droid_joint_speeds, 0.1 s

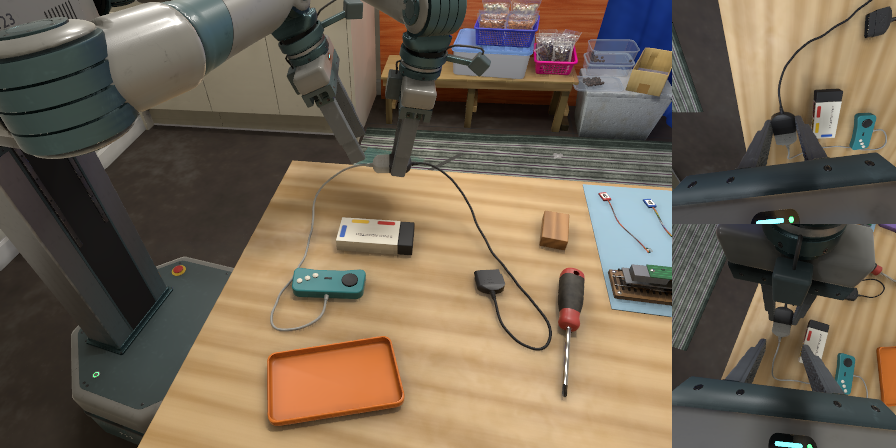R joints 96 10 -94 98 -105 79 -107, 636 78 146, 34 11 -93, 30 -96 0, 66. L joints 88 18 -89 65 97 -95 62, 703 107 99, -17 -4 -98, 25 -97 0, 42. Torso joints 654. Camera 863 -540 563, -31 67 -67, 94 34 -9

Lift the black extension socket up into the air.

[0.00, -0.04, 0.00, -0.06, 0.02, 0.01, -0.02, 0.48, 0.00, 0.04, 0.02, 0.12, 0.02, 0.00, 0.15, 0.78, 0.000]
